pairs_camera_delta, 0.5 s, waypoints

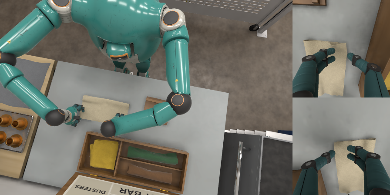R -369 96 904, 2 6 100, 20 -98 5, 29, tips 0 -24 145, 12 23 146, -12 23 146. L -147 143 899, 2 7 100, -20 98 -6, 30, tips 0 24 145, 12 -23 146, -12 -22 146. Base. Camera 1804, 0 -17 -99

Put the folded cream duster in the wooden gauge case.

R: position x=+1 y=-4 z=-34 rotation rx=-2.9 ry=-0.7 rz=+0.9 thumb thumb_x=+0 thumb_y=+0 thumb_z=+0 index index_x=+0 index_y=+0 index_z=+0 middle middle_x=+0 middle_y=+0 middle_z=+0 | L: position x=-2 y=-2 z=-35 rotation rx=-2.9 ry=-0.7 rz=+0.9 grip=+1 thumb thumb_x=+0 thumb_y=+0 thumb_z=+0 index index_x=+0 index_y=+0 index_z=+0 middle middle_x=+0 middle_y=-1 middle_z=+0 | base forward=+0 left=+0 turn_left=+0.0
